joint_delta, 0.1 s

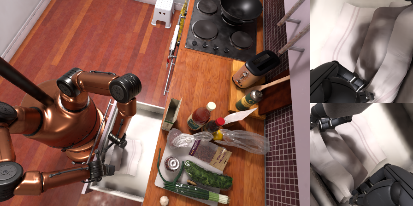R joints -9 68 26 92 -64 44 22, 420 86 805, -30 -40 -86, 51 70 -50, 0, tips 10 30 106, 15 42 105, 2 42 106, -11 39 102. L joints 29 45 15 129 -85 29 97, 318 198 770, -53 -33 -78, -66 -41 63, 0, tips 13 -31 105, 18 -43 106, 3 -41 106, -11 -38 102. Torso joints 100. Camera 549 261 1833, -29 24 -93, 52 85 6

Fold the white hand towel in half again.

Rt504525491i502488495m502493496r500501500 L493473497523479499536500t502478491i498515493m500506497r500500500
